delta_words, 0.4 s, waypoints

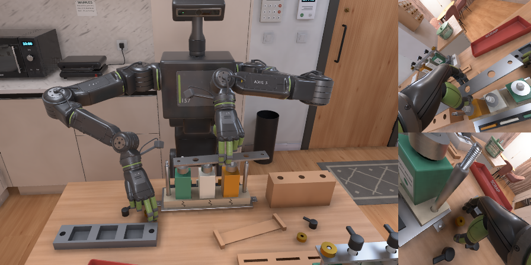R -161 640 686, 0 100 1, 48 1 -88, 68, tips 15 5 124, 24 89 125, 7 87 125, -10 41 60, -22 40 54. L 69 461 713, 0 100 0, -14 0 99, 33, tips 15 -22 124, 24 -69 125, 6 -70 125, -10 -43 56, -22 -42 51. Base. Camera 664, 0 47 88, 100 0 0

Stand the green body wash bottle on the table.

R right 24 up 71 away 20 tipnear 1 cw 9 tipleft 3 open 8t500496500i500503500m500506500r500500505l501499505 L right 44 down 61 near 50 ccw 5 close 15t502479495i499512497m500508497r500500500l501501501 B500500500
